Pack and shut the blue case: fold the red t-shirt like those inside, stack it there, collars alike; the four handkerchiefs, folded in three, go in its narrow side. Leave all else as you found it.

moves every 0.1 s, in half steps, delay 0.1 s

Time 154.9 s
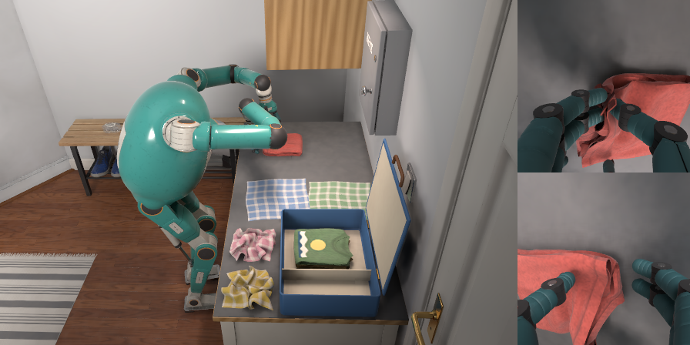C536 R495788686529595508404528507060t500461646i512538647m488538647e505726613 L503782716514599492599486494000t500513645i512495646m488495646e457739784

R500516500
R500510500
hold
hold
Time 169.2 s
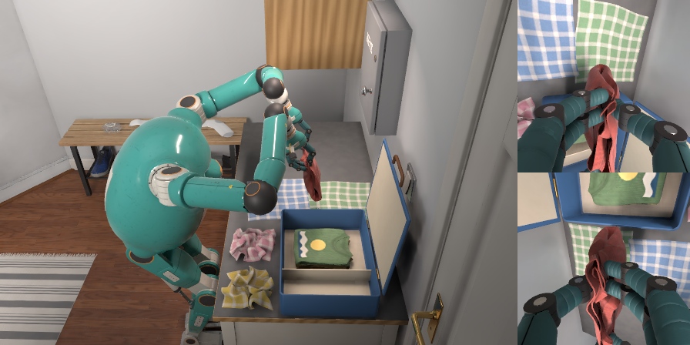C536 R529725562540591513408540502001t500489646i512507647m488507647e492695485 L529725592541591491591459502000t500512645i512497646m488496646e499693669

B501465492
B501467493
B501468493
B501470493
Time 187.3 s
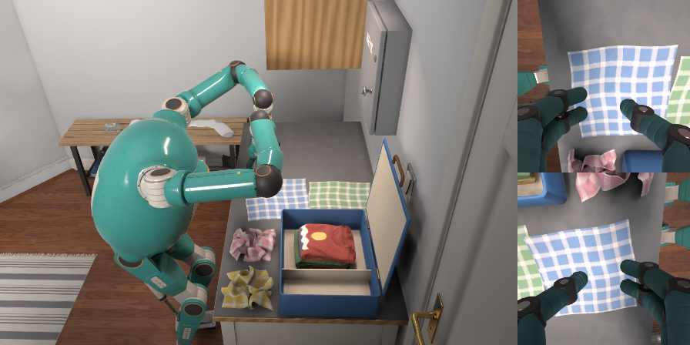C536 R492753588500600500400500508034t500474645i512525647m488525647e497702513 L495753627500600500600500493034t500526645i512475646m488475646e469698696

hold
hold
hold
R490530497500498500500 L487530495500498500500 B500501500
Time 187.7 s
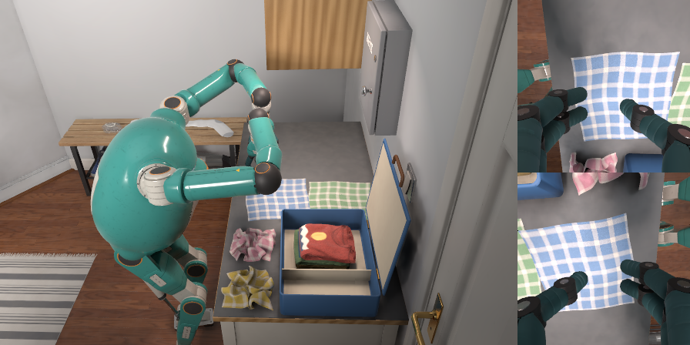C536 R491753590500600500400500507034t500474645i512525647m488525647e496702517 L494753629500600500600500493034t500526645i512475646m488475646e467698699

R480560496500494500500 L473560494500494500500
R476572494500492500500 L469574494500492500500
R477570492500494500500 L469572490500494500500
R476572489500494500500 L469572490500494500500
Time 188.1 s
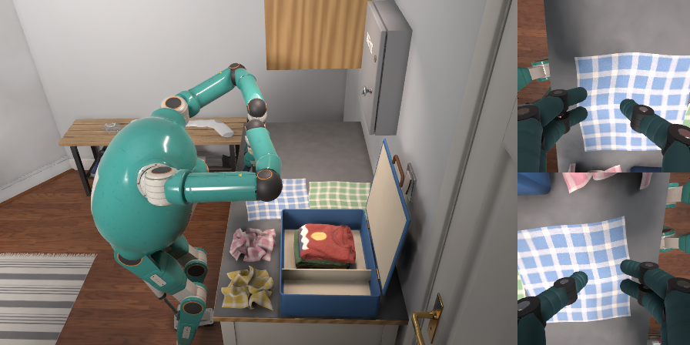C536 R488765590500600500400500503034t500474645i512525647m488525647e497708516 L489765628500600500600500497034t500526645i512475646m488475646e468703700

R475572491500492500500 L468572491500494500500
R476570494500492500500 L468572491500494500500
R479568493502494501500 L471568491500494500500e508534493
R487556495 L482556495
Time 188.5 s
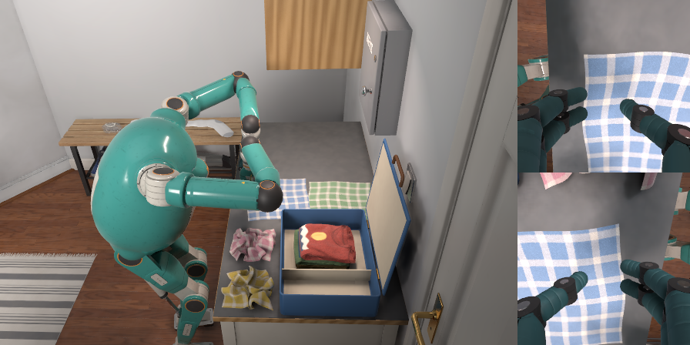C536 R482781588500600500400500498034t500474645i512525647m488525647e497717515 L482781626499600500600501501034t500526645i512475646m488475646e470711699

R492542498 L492542498
R497534501 L497536501
R498532499 L499532502
R500524500 L499524502
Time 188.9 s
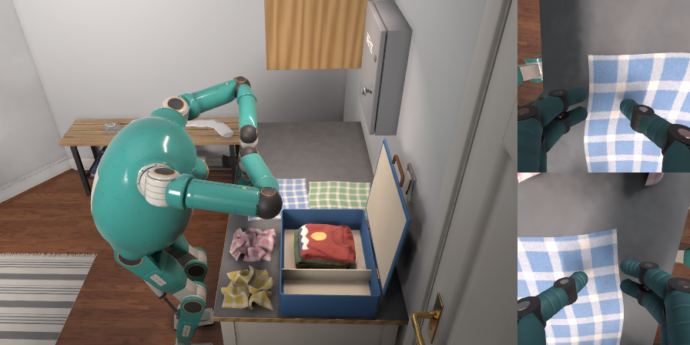C536 R481790587500600500400500497034t500474645i512525647m488525647e496724515 L480790625499600500600501502034t500526645i512475646m488475646e470717699

R500516500 L500514500
R500510500 L500510500
R500510500e501498503 L500510500
hold
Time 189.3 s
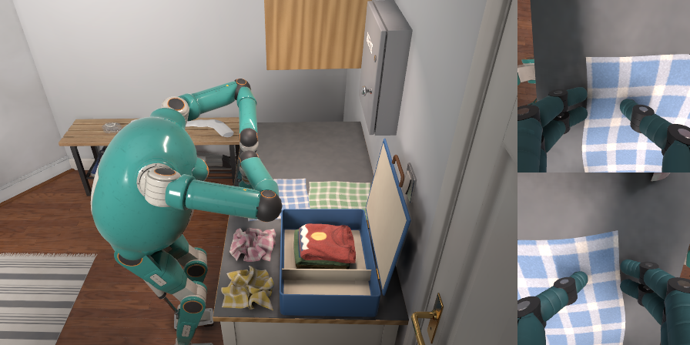C536 R481793587500600501400500497034t500474645i512525647m488525647e496726515 L480794626499600500600501502034t500526645i512475646m488475646e470720699

hold
R503502499t500504500i500495500m500496500 L503502499t500496500i500504500m500503500
R506502501t500505500m500495500 L504502500i500505500m500504500
R509502500m500495500 L506502501500500500500t500496500
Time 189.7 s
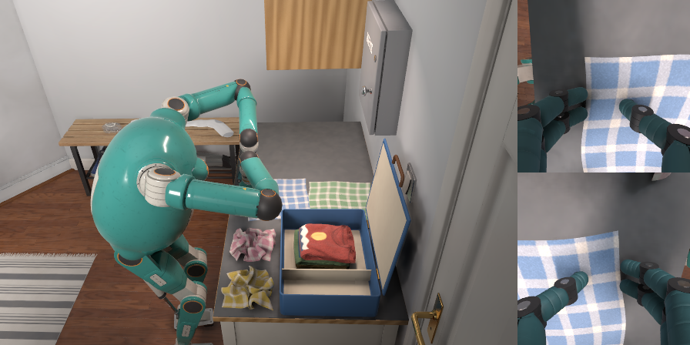C536 R481793587500600500400500497031t500476645i512525647m488523647e496726515 L480794625500600500600500503031t500524645i512476646m488476646e470720698

R507502499t500505500i500494500m500495500 L506502501t500495500i500505500m500504500
R507502499t500505500i500494500m500495500 L507502499i500505500m500504500
R507502499t500505500i500494500m500495500 L507502499t500496500i500505500
R509502500t500505500i500494499m500495500 L507502499t500495500i500505500m500505500
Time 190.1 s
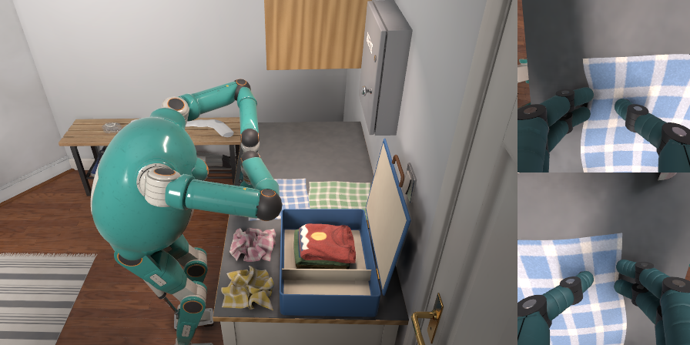C536 R482793587499600500400499497021t500481645i512521647m488518647e496725515 L481794626500600500600500502022t500520645i512482646m488479646e470720698

R509502500t500505500i500493499m500495500 L507502499i500505500
R509502500t500505500m500495500 L507502499t500495500i500505500m500505500
R509502500t500505500i500495500m500495500 L507502499t500495500i500505500m500505500
R509502500t500505500i500495500m500495500 L509502500t500495500i500505500m500505500
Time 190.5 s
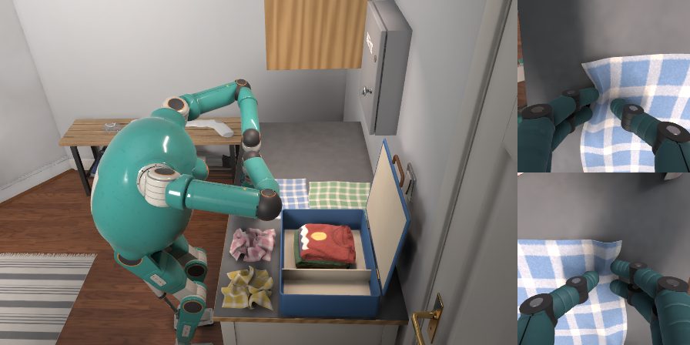C536 R483793587499600500400499497010t500487646i512515646m488513647e496725514 L482794625500600500600500502014t500515645i512487647m488481647e471720698

R509502500t500505500i500495500m500494500 L509502500t500495500i500505500m500506500
Rt500505500i500495500m500494500 L506502501t500495500i500505500m500506500
Rt500506500i500495500m500499499 Lt500495500i500505500m500506500
Rt500506500i500495500 Lt500495500i500505500m500507499
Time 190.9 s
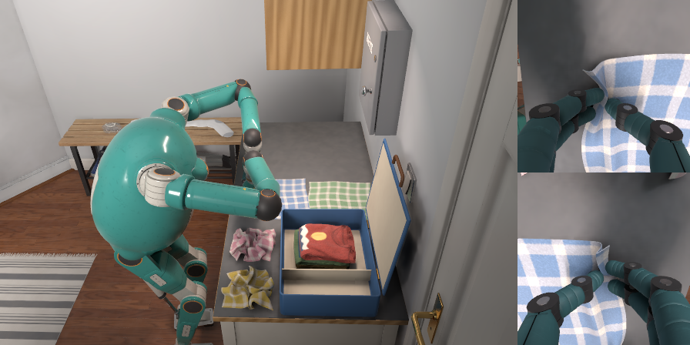C536 R484793588499600501400499497002t500492646i512509647m488511648e496725514 L483794625499600500600501502004t500509646i512493647m488485647e471720698

Rt500507499i500495500 Lt500495500i500506500m500507499
Ri500494499 Lt500494499i500506499m500507499
R498504499t500508496i500493497m500496498 Lt500499500i500502499m500506500
Rt500521488i500483492m500486494 Lt500499499m500507499
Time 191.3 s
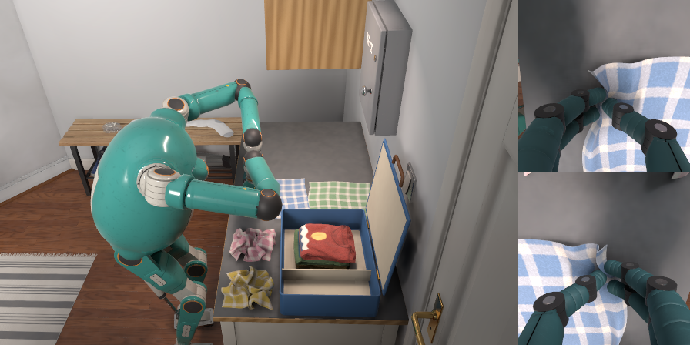C536 R485793587500600501400500497000t500494647i512508648m488511646e496725514 L484794625500600500600500502000t500507647i512494648m488489648e471720698

Rt500531479i500475486m500477489 Lm500508499
Rt500532476i500472484m500477488 Lm500508499
Lm500508499
Li500502499
